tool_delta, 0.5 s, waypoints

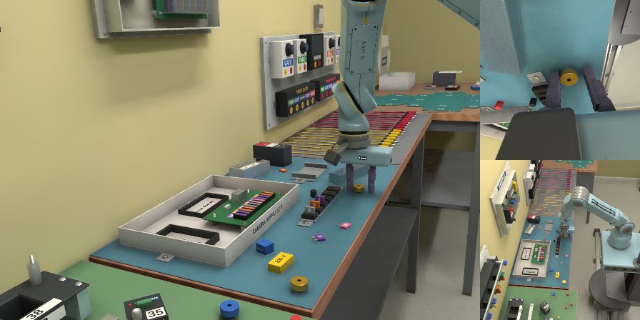R 228 331 925, 0 100 0, 88 0 -47, 33. Base. Camera 342, -2 27 96, 100 6 0

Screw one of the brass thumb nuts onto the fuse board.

R499500499500500500467
